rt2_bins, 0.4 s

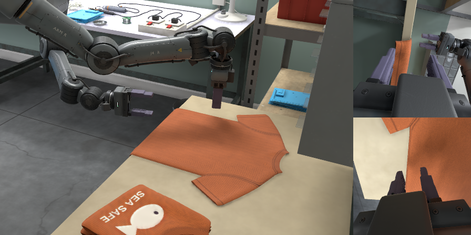R 645 -80 812, 0 0 -100, 0 -100 0, 32. L 411 -29 755, 100 -3 0, 0 0 100, 63. Base. Camera 633 -1240 1366, -9 88 -47, 99 12 4

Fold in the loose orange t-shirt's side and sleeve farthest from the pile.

0 128 128 128 128 128 128 170 126 109 128 128 128 116 85 128 128 141
